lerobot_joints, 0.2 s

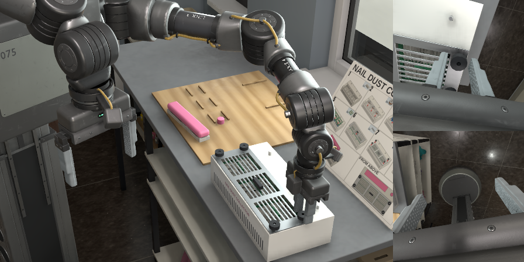R joints 149 -1 -146 96 -28 53 -173, 518 -99 434, 0 0 -100, 0 -100 0, 110. L joints 90 31 -111 63 -72 10 12, 624 356 116, 0 0 -100, 93 -36 0, 34. Torso joints 761. Base. Camera 1195 -492 988, -62 56 -54, 68 74 -1
{"right_j1.pos": 148.7, "right_j2.pos": -0.8, "right_j3.pos": -146.1, "right_j4.pos": 96.2, "right_j5.pos": -28.0, "right_j6.pos": 53.4, "right_j7.pos": -172.9, "right_grip.pos": 100, "left_j1.pos": 90.5, "left_j2.pos": 30.9, "left_j3.pos": -111.0, "left_j4.pos": 62.7, "left_j5.pos": -71.7, "left_j6.pos": 9.8, "left_j7.pos": 12.0, "left_grip.pos": 31, "t1.pos": 761.2, "forward.pos": 0.0, "left.pos": 0.0, "turn_left.pos": 0.0}

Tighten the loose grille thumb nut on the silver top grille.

{"right_j1.pos": 148.6, "right_j2.pos": -0.8, "right_j3.pos": -146.1, "right_j4.pos": 96.3, "right_j5.pos": -28.0, "right_j6.pos": 53.2, "right_j7.pos": -172.9, "right_grip.pos": 100, "left_j1.pos": 90.1, "left_j2.pos": 31.0, "left_j3.pos": -110.3, "left_j4.pos": 62.3, "left_j5.pos": -72.0, "left_j6.pos": 9.4, "left_j7.pos": 40.6, "left_grip.pos": 31, "t1.pos": 762.2, "forward.pos": 0.0, "left.pos": 0.0, "turn_left.pos": 0.0}
